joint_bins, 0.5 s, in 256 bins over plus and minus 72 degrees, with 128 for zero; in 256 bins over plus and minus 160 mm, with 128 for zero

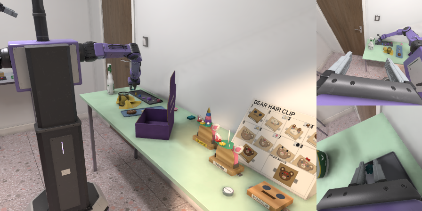R joints 68 91 73 74 120 19 -33, 455 -686 42, 60 -12 -79, -20 -98 -1, 24. L joints 135 58 88 97 129 79 -61, 438 110 637, 17 -87 -47, -98 -12 -15, 94. Torso joints 757. Base. Camera -1492 150 647, 82 -46 -34, -49 -87 0

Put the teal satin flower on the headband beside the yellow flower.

132 141 137 142 95 137 153 66 128 128 128 128 128 128 128 255 128 128 128 128
